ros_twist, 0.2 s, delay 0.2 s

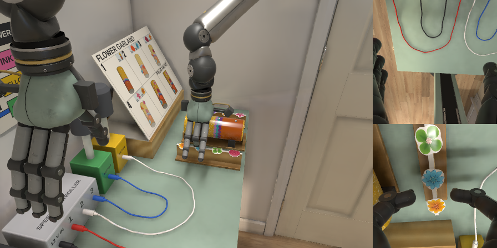R 441 -271 80, -1 0 -100, -1 100 0, 41, tips 0 -33 130, 23 99 132, 0 26 130, -23 99 132. L 537 159 307, 0 0 -100, 0 -100 0, 126, tips 0 76 145, 23 -74 147, 0 -74 147, -23 -74 147. Base. Camera 310 404 556, 21 -83 -52, -97 -25 0

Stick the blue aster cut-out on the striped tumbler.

right_twist: {linear: {x: 0.000, y: 0.000, z: -0.006}, angular: {x: 0.00, y: 0.00, z: 0.00}}
right_gripper: {position: 0.041}
right_thumb: {thumb_x: 0.000, thumb_y: 0.005, thumb_z: -0.001}
right_index: {index_x: 0.000, index_y: 0.000, index_z: 0.000}
right_middle: {middle_x: 0.000, middle_y: 0.017, middle_z: 0.004}
right_ring: {ring_x: 0.000, ring_y: 0.000, ring_z: 0.000}
left_twist: {linear: {x: 0.000, y: 0.000, z: 0.000}, angular: {x: 0.00, y: 0.00, z: 0.00}}
left_gripper: {position: 0.126}
left_thumb: {thumb_x: 0.000, thumb_y: 0.000, thumb_z: 0.000}
left_index: {index_x: 0.000, index_y: 0.000, index_z: 0.000}
left_middle: {middle_x: 0.000, middle_y: 0.000, middle_z: 0.000}
left_ring: {ring_x: 0.000, ring_y: 0.000, ring_z: 0.000}
cmd_vel: {linear: {x: 0.000, y: 0.000}, angular: {z: 0.00}}
